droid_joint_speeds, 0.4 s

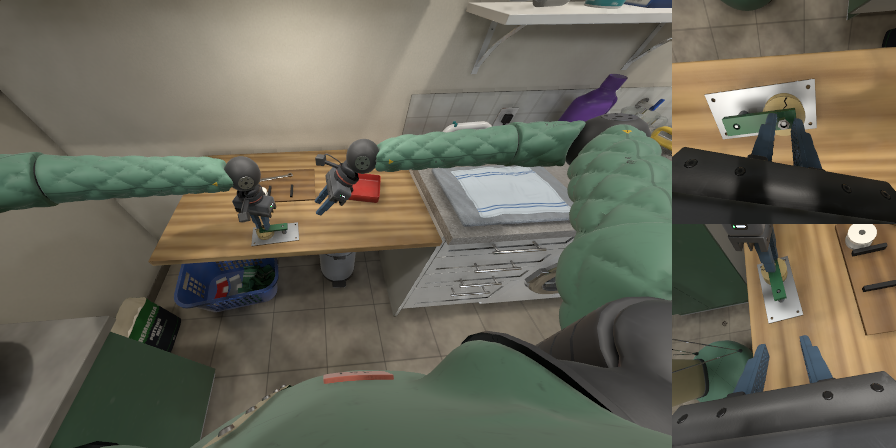R joints 84 54 -98 124 -90 46 -18, 635 -85 124, 6 59 -81, 99 -10 0, 40. L joints 90 40 -108 117 -98 74 -128, 656 106 57, 0 0 -100, 43 90 0, 20. Torso joints 735. Base. Camera 139 -19 629, 62 -15 -77, -23 -97 0

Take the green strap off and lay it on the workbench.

[0.00, 0.00, 0.00, 0.00, 0.00, 0.00, 0.00, 0.63, 0.00, 0.00, 0.00, 0.00, 0.00, 0.00, -0.03, 1.00, 0.000, 0.000, 0.000, 0.000]
